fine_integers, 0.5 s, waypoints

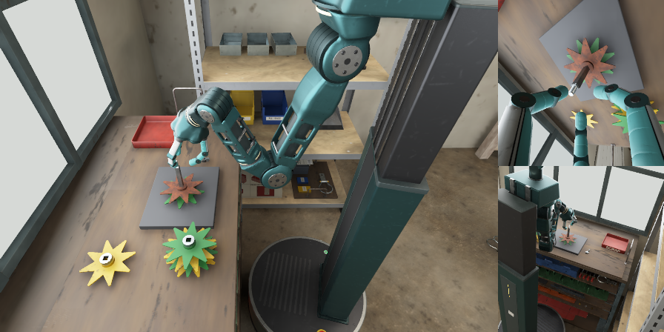R 450 77 988, 34 10 -94, -68 71 -17, 43, tips 0 -30 153, 26 15 153, -26 15 152. Base. Camera 118 628 1518, 17 -72 -67, -97 -23 0
44965,7659,98842,-10723,25659,-564,4347,0,-3017,15301,2587,1493,15253,-2603,1503,15229,0,0,0

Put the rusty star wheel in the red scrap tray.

44570,6740,99042,-10663,25712,-645,4384,0,-3027,15300,2597,1468,15254,-2542,1521,15221,7,0,5
